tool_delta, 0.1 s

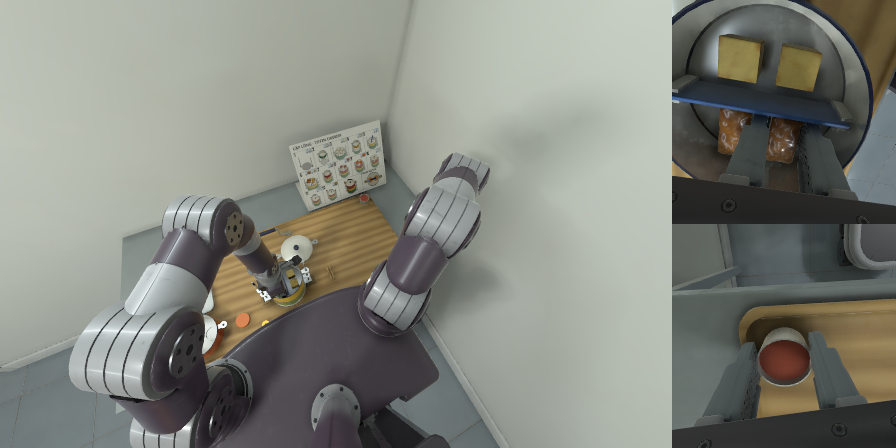R 278 850 364, 0 100 -1, -85 0 -53, 43. L -194 792 232, 0 100 0, 42 0 -91, 28. Base. Camera 884, 0 85 53, 100 0 0

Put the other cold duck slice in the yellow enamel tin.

R500500500500500500497 L500500497 B500500500
